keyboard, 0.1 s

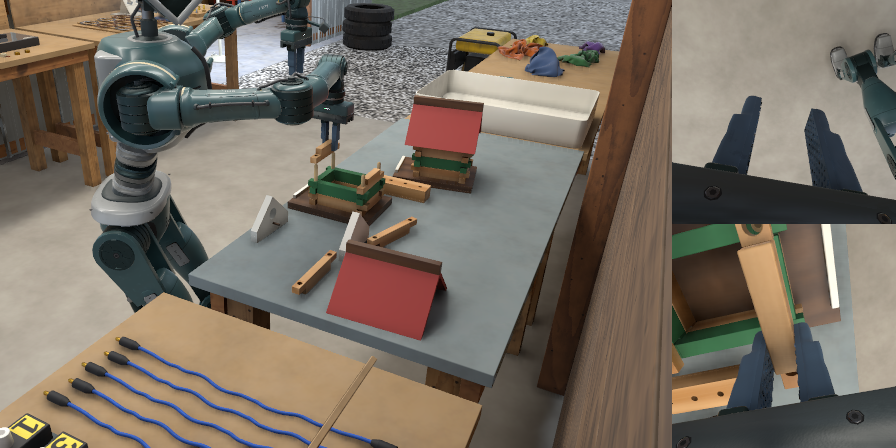R 4 578 1552, 0 100 -1, -90 0 44, 17. L -105 454 1853, -1 100 0, -45 0 -89, 35. Base. Camera 736, 2 47 89, 100 -4 0

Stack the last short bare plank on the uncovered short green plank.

R> a1 f2 x17
